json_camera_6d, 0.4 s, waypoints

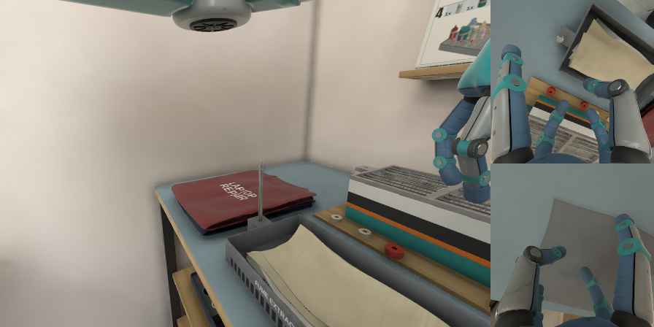R 625 233 -60, 0 97 26, 100 -2 7, 29, tips 0 -20 123, 73 0 123, 0 23 123, -73 0 123. L 222 19 195, 0 97 25, -97 6 -24, 29, tips 0 28 123, 82 0 119, 0 -15 123, -36 0 123. Base. Head 39 15. Camera 271, 0 -97 -26
{"right": {"position": [0.625, 0.233, -0.060], "rotation": [-0.072, -0.260, 0.963, 0.997, -0.022, 0.068], "gripper": 0.029, "thumb": [0.000, -0.020, 0.123], "index": [0.073, 0.000, 0.123], "middle": [0.000, 0.023, 0.123], "ring": [-0.073, 0.000, 0.123]}, "left": {"position": [0.222, 0.019, 0.195], "rotation": [0.246, 0.246, -0.938, -0.969, 0.058, -0.239], "gripper": 0.029, "thumb": [0.000, 0.028, 0.123], "index": [0.082, 0.000, 0.119], "middle": [0.000, -0.015, 0.123], "ring": [-0.036, 0.000, 0.123]}, "base": [0.000, 0.000, 0.000], "head": [0.679, 0.261]}

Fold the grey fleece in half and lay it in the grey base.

{"right": {"position": [0.651, 0.271, -0.070], "rotation": [-0.072, -0.259, 0.963, 0.997, -0.025, 0.068], "gripper": 0.030, "thumb": [0.000, -0.020, 0.123], "index": [0.073, 0.000, 0.123], "middle": [0.000, 0.023, 0.123], "ring": [-0.072, 0.000, 0.124]}, "left": {"position": [0.225, 0.022, 0.189], "rotation": [0.245, 0.245, -0.938, -0.970, 0.058, -0.238], "gripper": 0.029, "thumb": [0.000, 0.028, 0.123], "index": [0.082, 0.000, 0.119], "middle": [0.000, -0.015, 0.122], "ring": [-0.037, 0.000, 0.123]}, "base": [0.000, 0.000, 0.000], "head": [0.679, 0.261]}
